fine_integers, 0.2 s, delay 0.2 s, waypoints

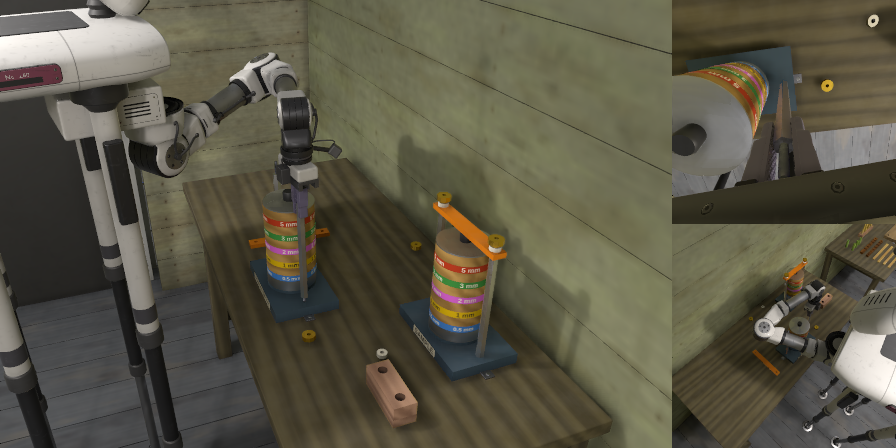R 470 -236 1037, 2 -1 -100, -8 -100 1, 16. Base. Camera -88 -1309 1673, 45 75 -49, 85 -52 0
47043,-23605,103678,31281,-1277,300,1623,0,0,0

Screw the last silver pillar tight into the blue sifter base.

47043,-23605,102678,31284,-1278,307,0,11,26,-2
